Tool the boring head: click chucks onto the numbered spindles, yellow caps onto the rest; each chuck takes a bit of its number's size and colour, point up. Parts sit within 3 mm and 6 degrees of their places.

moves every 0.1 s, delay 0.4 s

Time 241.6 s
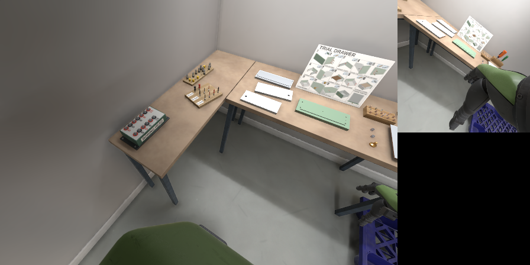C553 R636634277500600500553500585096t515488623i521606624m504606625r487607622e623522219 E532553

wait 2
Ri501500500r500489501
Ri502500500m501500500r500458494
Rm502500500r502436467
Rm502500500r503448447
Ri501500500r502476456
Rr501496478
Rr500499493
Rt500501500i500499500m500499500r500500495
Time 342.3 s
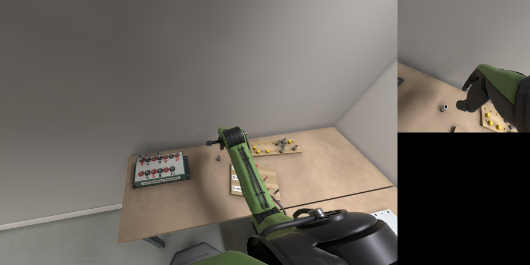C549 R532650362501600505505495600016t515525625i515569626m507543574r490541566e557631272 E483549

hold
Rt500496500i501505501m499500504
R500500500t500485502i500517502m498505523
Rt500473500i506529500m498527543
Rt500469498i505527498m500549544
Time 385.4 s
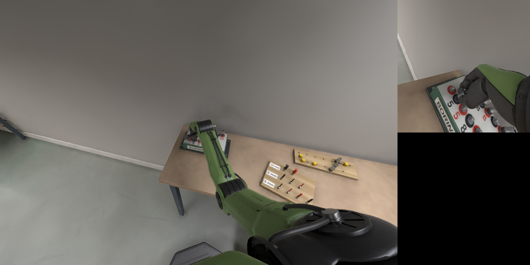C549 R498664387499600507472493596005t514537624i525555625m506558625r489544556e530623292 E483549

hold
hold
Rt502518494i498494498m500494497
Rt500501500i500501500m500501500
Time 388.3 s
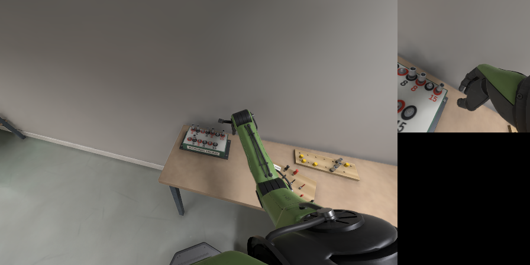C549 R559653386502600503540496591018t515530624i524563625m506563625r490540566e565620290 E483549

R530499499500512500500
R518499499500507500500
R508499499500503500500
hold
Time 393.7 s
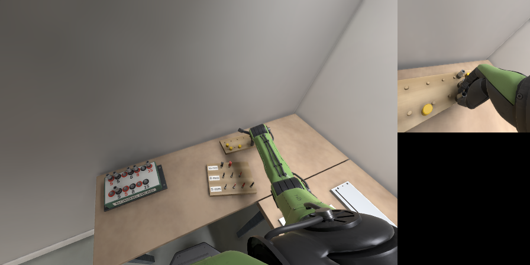C549 R582676385502600502556497583007t514535624i524557625m506558625r490540565e573618289 E483549

R499474501501505500500i498493498
R499465500500506500500t503512496r500500497
R499459500499507500500
R496460496500507500500r500501497
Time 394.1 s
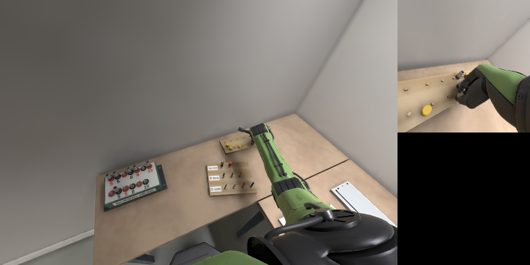C549 R582671385502600503558497581007t514537624i524558625m506559625r490540561e574618289 E483549

R492468490500505500500t502514495i499492497m499492496
R489480486t502515495r500501498
R489490487m499491496r500501499
R492497491500499500500t503515495i498492497r500501499
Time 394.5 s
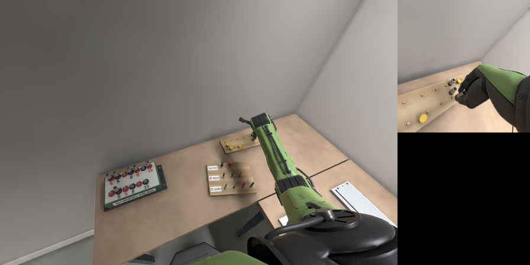C549 R582656384502600503565497576007t515536624i524558626m506559625r490541558e576616290 E483549

R496500496r500501499
hold
hold
hold
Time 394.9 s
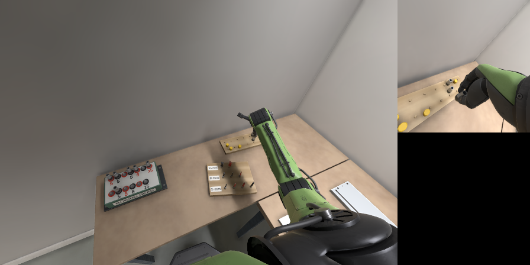C549 R578650379502600503566496575006t515537624i524557625m505558625r490542556e578617288 E483549

R499500500
hold
R499500500
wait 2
Rt503516494i498491497m500493497r500501500 B499500501
B494500508
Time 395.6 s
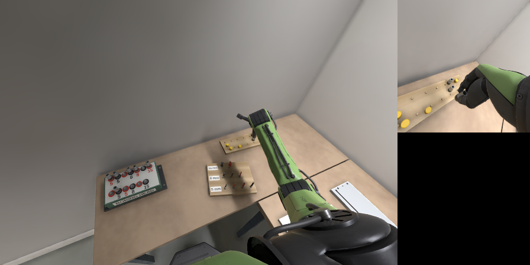C549 R577651379502600503566497575006t515537624i524557625m505558625r490543556e577617287 E483549

B484500521
R499499499 B472499534
R499497498500500500500 B461499542
R499497497 B453499551
B448498561
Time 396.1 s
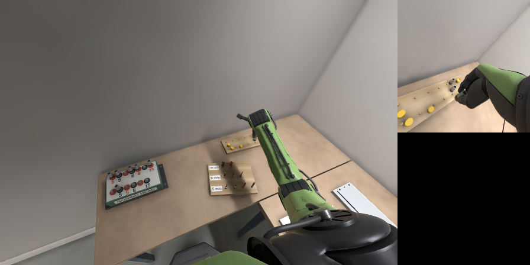C549 R577651378502600502566497575006t515537624i524557626m505558625r490543556e577617286 E483549

B445497568
B444497570
B447498567
B451498562
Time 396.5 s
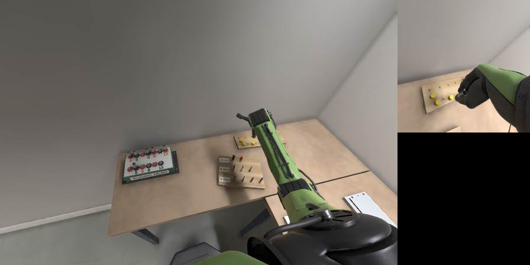C549 R577651379502600502566497575006t515537624i524557626m505558625r490543556e577617288 E483549

B458498554
B467499543
B478500528
R500502502 B489500513
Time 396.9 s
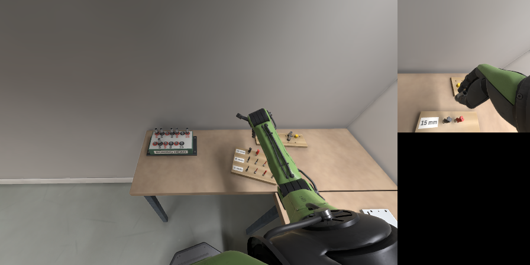C549 R577650379502600502566497575006t515537624i524557626m505558625r490543556e578617289 E483549

R501501501 B499500509
B504500518
R498501502 B505500534
B506501549
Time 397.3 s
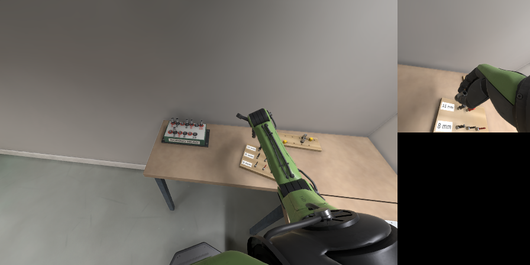C549 R577650379502600503566497575006t515537624i524557626m505558625r490543556e577617288 E483549

R498499500 B508501560
R499499500t502515495i497490496 B510501567
R499500501 B510501572
B510501574
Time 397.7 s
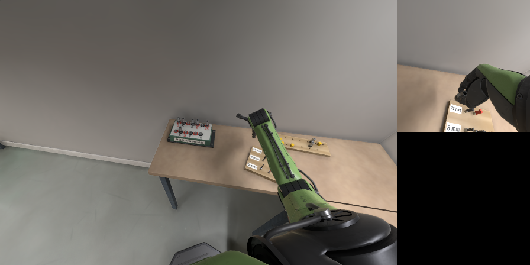C549 R577651379501600502566497575006t515537624i524557626m505558625r490543556e577617287 E483549

B510501574
B510501570
B509501564
B508501553
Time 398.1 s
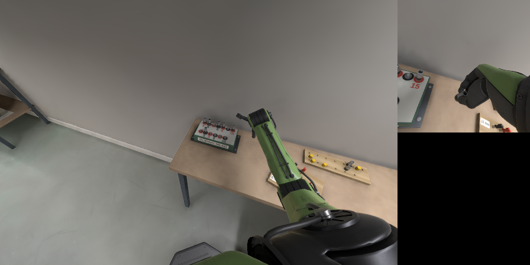C549 R577651379501600502566497575006t514537624i523557625m505558625r490543556e577617287 E483549

B506501541
R501499499 B504500527
B502500512
R502500498
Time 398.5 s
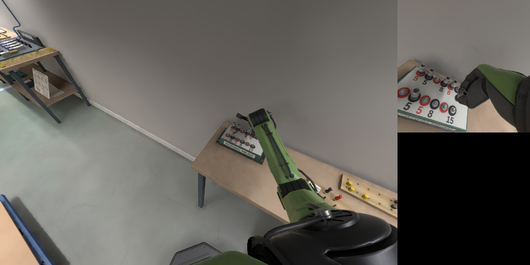C549 R577651379502600502566497575006t514537624i523557625m505558625r490543556e578617286 E483549

R501500499
hold
hold
R495503500500495499500
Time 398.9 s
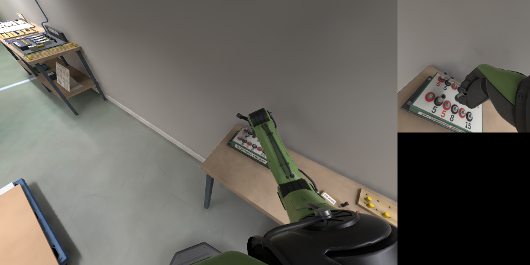C549 R578651379502600502566497575006t514537624i523557625m505558625r490543556e577617288 E483549

R491508500500489497500
R491516499500486496500
R493520499500485496500
R496520500500489497500
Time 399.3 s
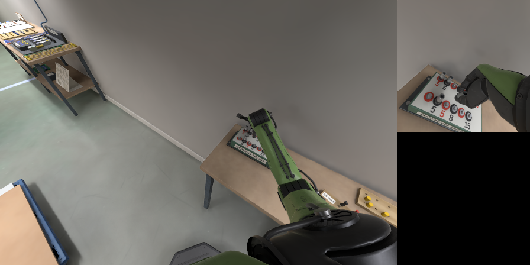C549 R576652379503600502562496578006t514537624i523557625m505558625r490543556e577617287 E483549

R498517500500494499500
R499513501500497500500
R499511500500498500500
hold
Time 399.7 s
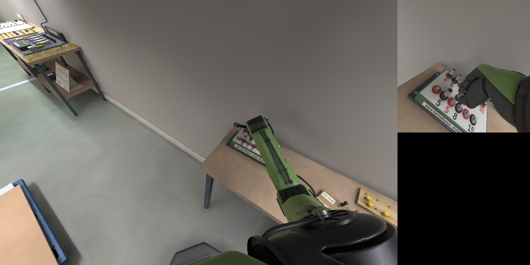C549 R574660379508600503547494588006t514537624i523557625m505558625r490543556e576620283 E483549

R500502499
hold
hold
R500504500
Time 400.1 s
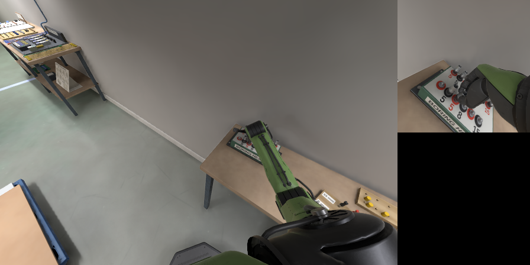C549 R574663379508600503545494589006t514537624i523557625m505558625r490543556e575621282 E483549

R500508499500499500500
R499512497500498500500
R500517497499498500500
R500521496498498500500t503516494i499492497
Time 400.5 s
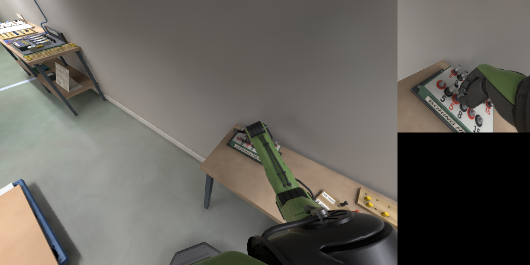C549 R574663379508600504544493589006t514537624i523557625m505558625r490543556e576621282 E483549

R501523496
R500523496
R500522497497500501500
hold
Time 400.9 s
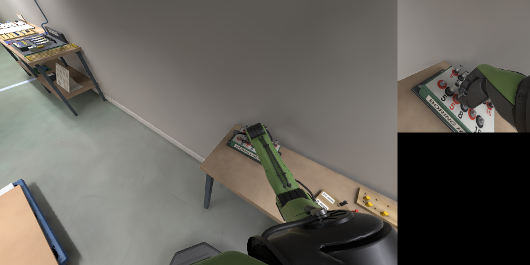C549 R574665380508599506541491591005t513538623i523558625m505559625r490543556e576622283 E483549

hold
R501524500t504522491i498487495m501487494
R501525502t505527488i497484494m500484493
R501525502t505528487
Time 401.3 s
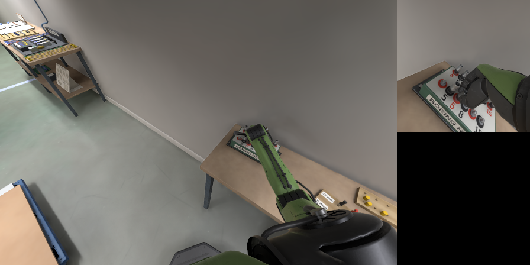C549 R574665380508599507541490591005t514539623i524558625m505559625r490543556e576622283 E483549

hold
hold
hold
R502517504497501501500
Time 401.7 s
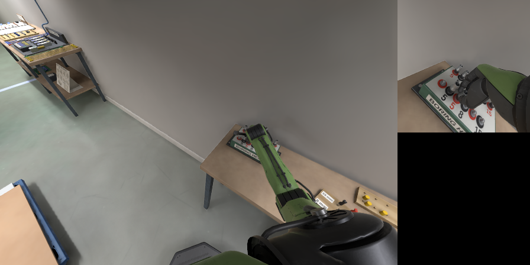C549 R574665382508599507541490591004t513538623i524556625m504558625r490543556e576622285 E483549

R503509506497502501500
R504501508497503501500
R503494509498503500500
R502493508
Rt506533485i497490495m501490494
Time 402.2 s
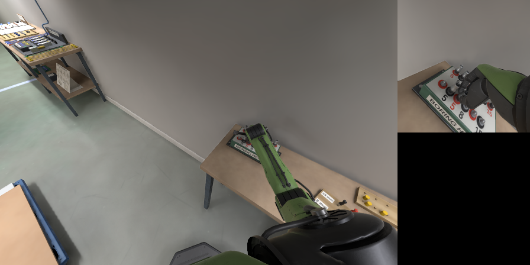C549 R574664381508600505543492590004t512537623i524555624m504557625r490543556e576621285 E483549

R501494506502500500500
hold
hold
Rt504526490i499492497m500492496
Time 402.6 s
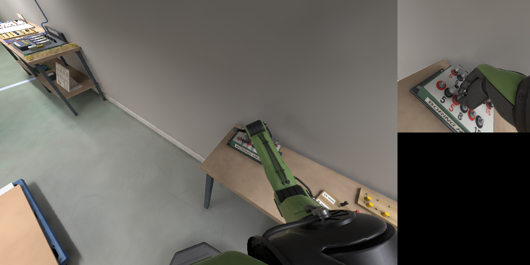C549 R574664380508600502545495589005t513534624i523553624m504555624r490543556e575621285 E483549

Rt501509498i500497499m500497499
Rt500499500i500501500m500501500
Rt500499500i500503500m500503500
Rt501500499i500505500m500505500
Rt501500498i500505500m500505500
Rt502502499i500505501m501505501r500498504
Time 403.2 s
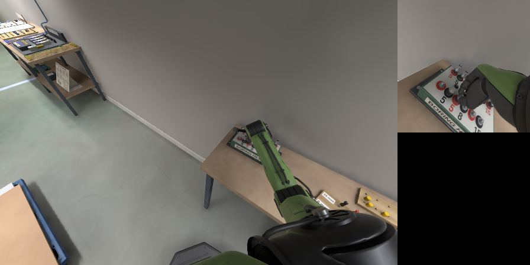C549 R574663381507600503545494589008t513530625i523553624m504554624r490543556e575620285 E483549

Rt502504499i501505501m501504501r500497506
R500498501t502505499m501503501r500497507
R499493501500501500500t502506499r500499506
R500486501500503500500t503507498i500501500m501501500r500500504
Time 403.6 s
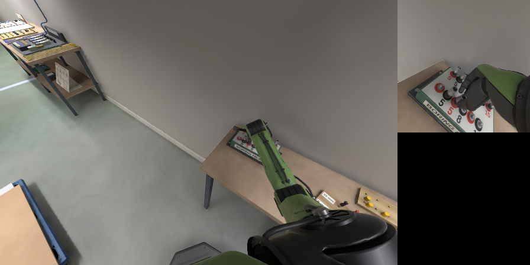C549 R575663381508600503545494589018t513526625i523558624m504559624r490543556e575620285 E483549

R506479501500506500500t502507499
R513476500500509500500t502508499r500500501
R523485499500513501500t500501500r500500501
R532494498500517502500t499498500
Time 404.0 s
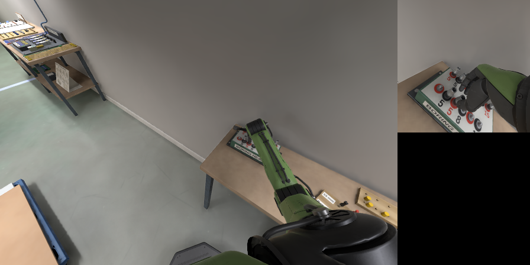C549 R574661381507600503546494588021t514526625i523562625m506563625r490540564e575620285 E483549

R535499498500519502500t499497500
R534499498500519502500t499498500
R533500498501519502500t499499501
R533500497501518502500
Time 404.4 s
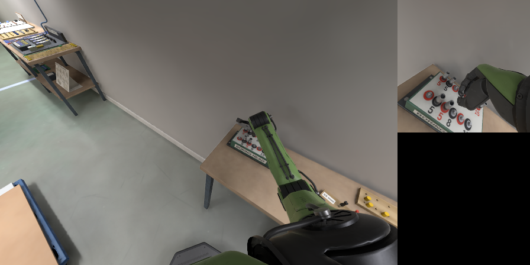C549 R584653381507600502563494578015t516533624i523563625m506563625r490540566e579616288 E483549

R528499498501515501500
R522499498500512501500
R512500498500507501500
hold
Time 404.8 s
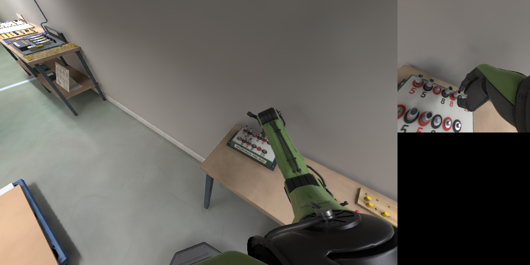C549 R596653380504600501580496560018t515530624i523563625m506563625r490540566e583612291 E483549

hold
hold
hold
hold
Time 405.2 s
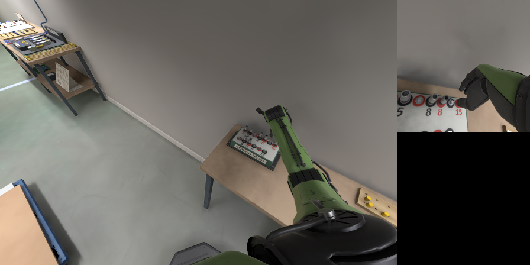C549 R603653380502600501588497547018t515530625i523563625m506563625r490540566e584610292 E483549

B497500492
B491500477
R501499498500500500500 B484501459
R503499497 B478501444
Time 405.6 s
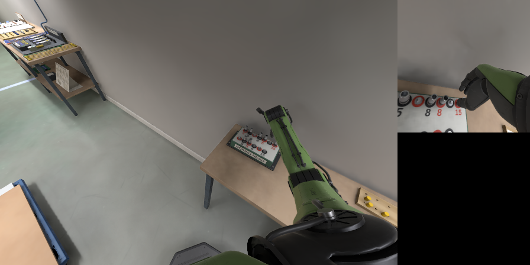C549 R604653380503600501588497548018t515530625i523563625m506563625r490540566e584610292 E483549

R503499497 B474501435
B473502431
B473502430
B475502435
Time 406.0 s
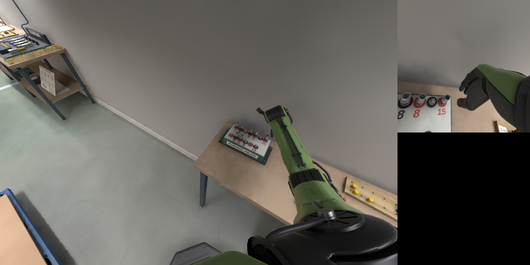C549 R604653380503600501588497547018t515530625i523563625m506563625r490540566e582610295 E483549

B478501445
B483501457
B489501472
R498500502 B496500487
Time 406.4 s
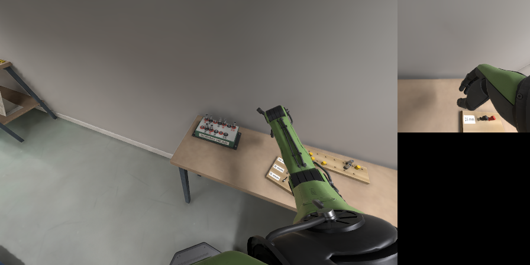C549 R604653380503600501588497547018t515530625i523563625m506563625r490540566e582610295 E483549

R497500502 B505500493
B516500485
R500501501 B528500471
B538499458
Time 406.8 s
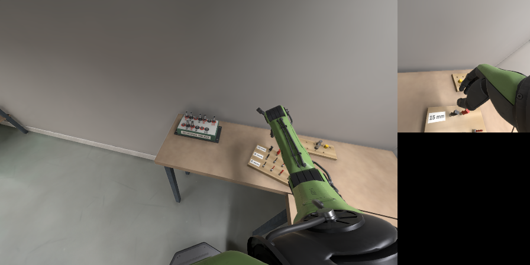C549 R603653380502600502588497548018t515530625i523563625m506563625r490540566e584610293 E483549

B548498448
R501501501 B555497441
R501501501 B561497437
B564496433
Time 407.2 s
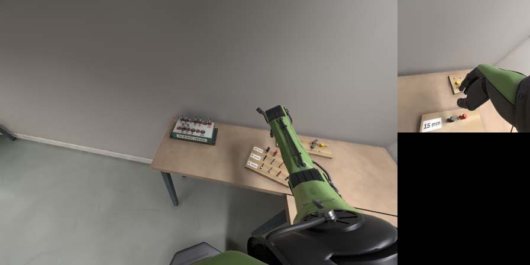C549 R604653380503600502588497548018t515530625i523563625m506563625r490540566e584610293 E483549

B567496430
B566496431
B564496434
B559496437
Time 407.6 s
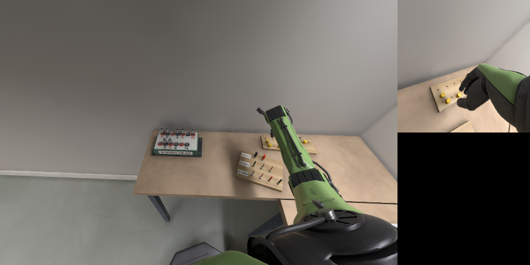C549 R604653380503600501588497547018t515530625i523563625m506563625r490540566e585610293 E483549

B552497445
B543498456
B534498466
B524499476
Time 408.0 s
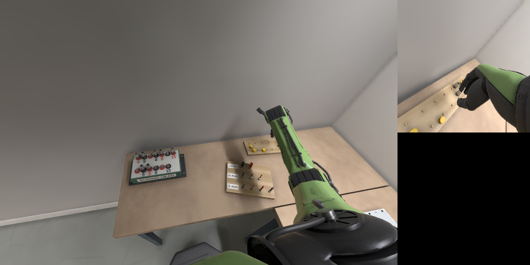C549 R604653380503600501588497547018t515530625i523563625m506563625r490540566e584609292 E483549

R499498498 B512499488
hold
R499498498
hold
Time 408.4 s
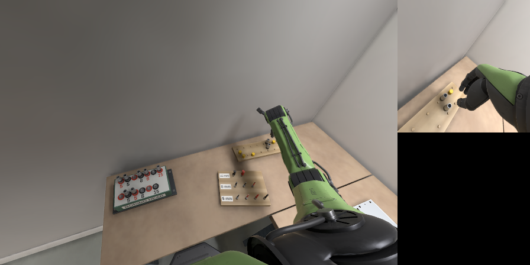C549 R604653380503600501588497547018t515530625i523563625m506563625r490540566e584609291 E483549

hold
hold
R498506506500496500500 B500500500
R497513510500491500500
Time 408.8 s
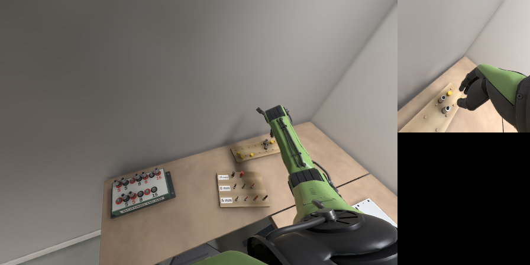C549 R604653380503600501588497548018t515530625i523563625m506563625r490540566e584610293 E483549

R496524515500487500500
R495534517500484500500
R496538513500486500500
R498537505501489500500
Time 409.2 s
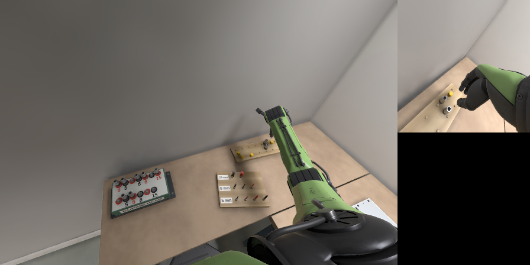C549 R603656382502600501585497553018t515530625i523563625m506563625r490540566e583610293 E483549

R499528501501493500500
R500518499500496500500
R500508500500498500500
hold
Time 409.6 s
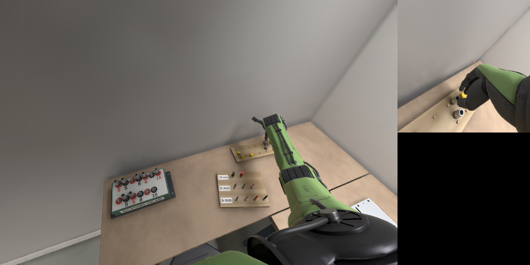C549 R602673387502600502572497570018t515530625i523563625m506563625r490540566e578611296 E483549

hold
hold
hold
hold
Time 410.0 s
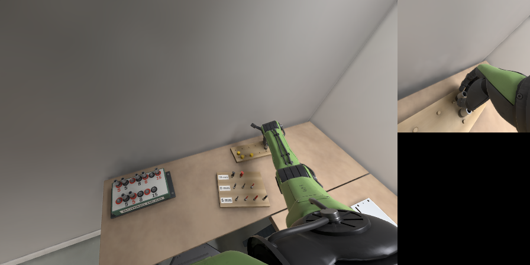C549 R602676387502600502570497572018t515530625i523563625m506563625r490540566e576611296 E483549

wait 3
Rt500506500i500497501m500495500
hold
Rt500506500i500496500m500495500
Rt500501500i500494500
Ri500494500m500500499
Rt500503499i500499499m500499499
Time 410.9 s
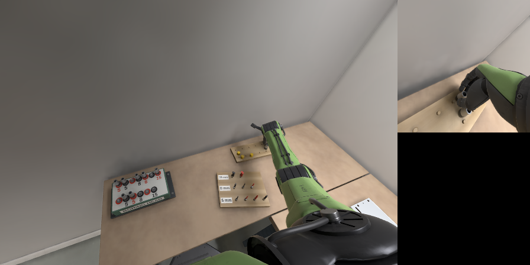C549 R602676387502600502570497572012t515534625i523561626m506560625r490540566e576611296 E483549

R500500500t501511496i500498498m500496498r500500499
Rt502516495i499496498m500494498r500500497
R500496500i499495498
R500491500500502500500t501512496i498494498m499492497r500500497
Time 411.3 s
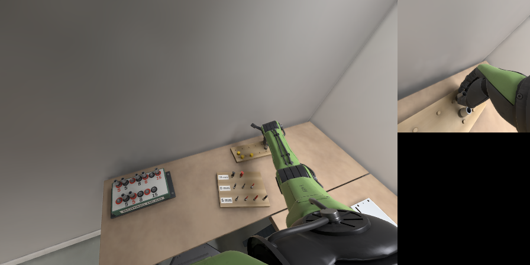C549 R602676387502600502570497572010t515533625i524557626m506559625r490540566e576611296 E483549

R500482500500504500500i498493497r500500497
R500471500500507500500t501512496
R497462499500508500500r500500497
R492457496500508500500
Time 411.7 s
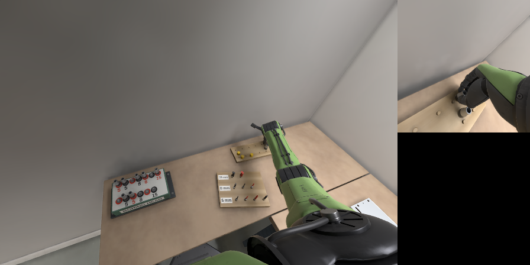C549 R602674387502600502571497571007t515537624i524559625m507559626r490540563e577611296 E483549

R482461491500505500500t501514496r500501497
R471470486500500500500t501515495i499493498m500491496r500501497
R463483481500495500500t501517494i499492497
R458493479499491500500r500501498
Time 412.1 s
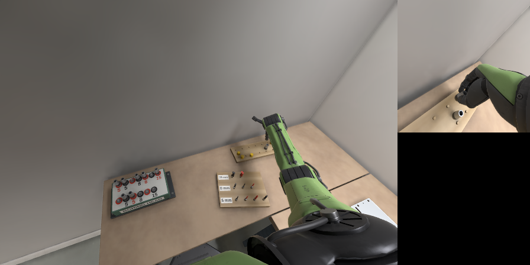C549 R601662387502600502577497564007t515537624i523558625m506558625r490541560e580610295 E483549

R456499478499488500500m499490495
R456501480500486500500
R463502483500487500500
R474501488499490500500
